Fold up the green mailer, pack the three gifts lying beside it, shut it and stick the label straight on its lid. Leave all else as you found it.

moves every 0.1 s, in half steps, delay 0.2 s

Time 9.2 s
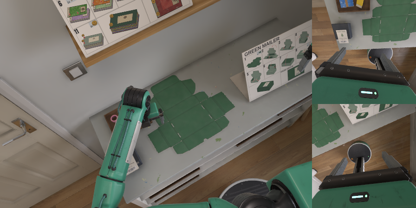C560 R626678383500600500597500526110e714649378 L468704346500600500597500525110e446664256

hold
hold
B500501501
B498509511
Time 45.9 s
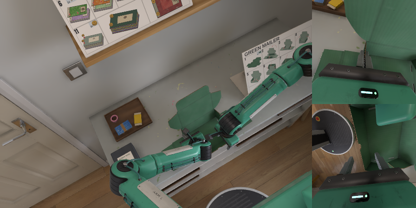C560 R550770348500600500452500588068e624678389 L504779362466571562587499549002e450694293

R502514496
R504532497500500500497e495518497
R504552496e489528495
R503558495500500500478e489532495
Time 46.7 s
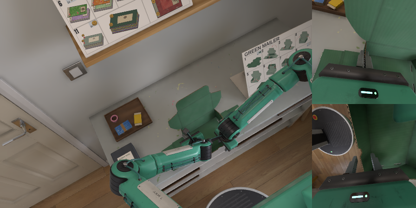C560 R550783348500600500451500587032e621685387 L504779362466571562587499549002e449694293

R490502515
R497502505495500497500 L496512498499498502500
R497502505 L498512495506498505500
L501512489512498508500
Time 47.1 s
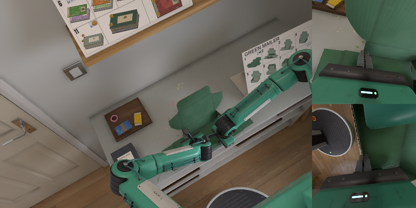C560 R548783351500600499452501588003e621686387 L504779362467571562588499548002e450694293

L503514486517500511500e513528502
L506516483517500511500e516528504
L505520487508498506500
L503524490
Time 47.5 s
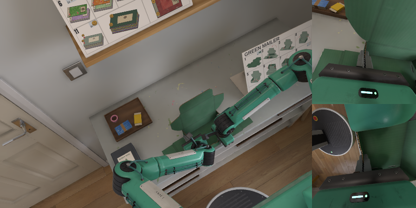C560 R548783352501600497452503587003e621685387 L505780360461559571588500548002e452700293

hold
hold
hold
hold
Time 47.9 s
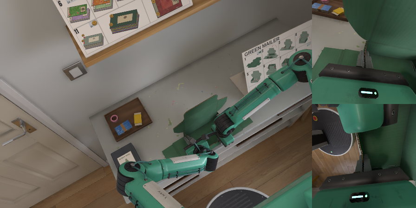C560 R548783352501600498452503587003e621685387 L506781359459556572587500549002e453702293

R498502499500500500519
hold
hold
R500500500
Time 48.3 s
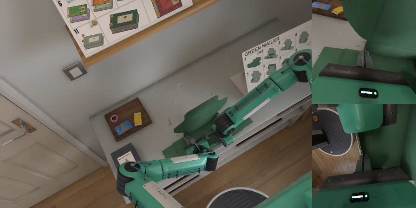C560 R548784352501600497452503588013e621686387 L506781359460556572587500549002e453702293

R502490501
R502474501
R500454500
R503432499
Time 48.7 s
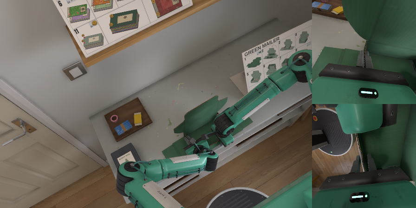C560 R548783352501600498452503587022e622684388 L506781359460556572587500549002e453702293

R508436506498510499500
R518462518496524500500
R523484525492532503496e547492504
R525494526492536503500e550496503
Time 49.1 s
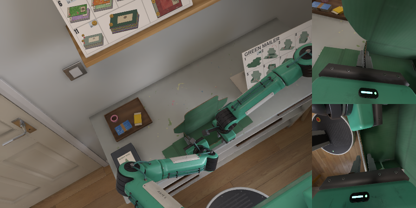C560 R549770353501600497456503590022e627678389 L506781359460556572587500549002e453702293

R528496525492536503500e549500500
R525498526492536503500
R525498526493536501496
R525498526491536500500
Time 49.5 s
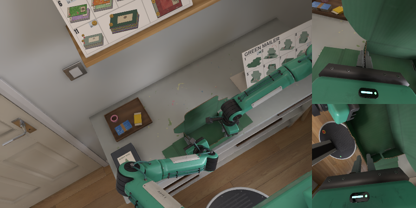C560 R554769359497600491482508598018e638677389 L506781359460556572587500549002e453702293

R525496526492536503500
R525496526492536503500
R525496526492536503497
R524496528492536503500
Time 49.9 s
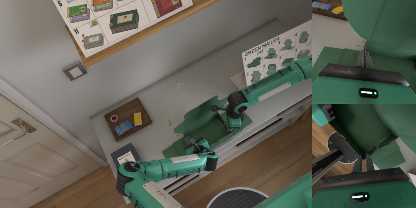C560 R560768365492599486509515599014e649679388 L506781359460556572587500549002e453702293

R524496528492536503500
R525498526493534501500e538494492
R525498526493534501500
R522496527492536503500
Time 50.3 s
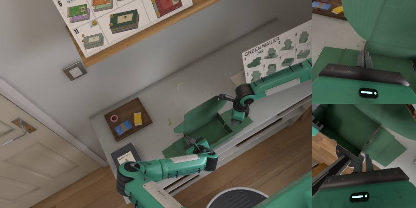C560 R565767371486598483535521591011e659679386 L506781359460556572587500549002e453702293

R522496527492536503497
R524496528492536503500
R524496528492536503500
R526498529492536503500
